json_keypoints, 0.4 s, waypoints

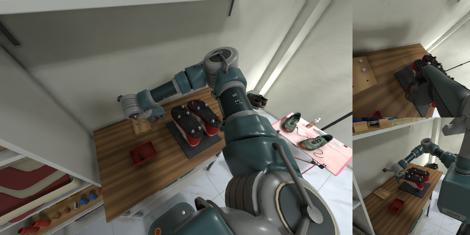R 521 -148 191, 0 -1 -100, 41 -91 1, 4, tips 15 32 124, 16 58 126, 7 45 62, -10 43 56, -22 42 51. Base. Head -30 49. Camera 121 -43 678, 57 -33 -76, -50 -87 0
{"arm": {"points": [520.3, -147.5, 311.0, 515.8, -137.2, 191.0, 525.8, -159.4, 191.1], "thumb": [14.6, 32.4, 124.4], "index": [15.7, 58.0, 126.0], "middle": [6.7, 45.4, 62.3], "ring": [-10.2, 43.5, 55.5], "little": [-22.0, 41.8, 50.8]}, "base": [0.0, 0.0, 0.000], "head": [-0.525, 0.855]}

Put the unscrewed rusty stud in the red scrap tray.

{"arm": {"points": [511.9, -72.9, 246.2, 509.7, -64.2, 126.1, 514.3, -83.7, 126.3], "thumb": [16.4, 49.8, 118.7], "index": [18.8, 40.6, 119.6], "middle": [6.7, 45.4, 62.1], "ring": [-10.5, 42.9, 55.7], "little": [-21.4, 41.3, 51.2]}, "base": [0.0, -0.1, 0.000]}
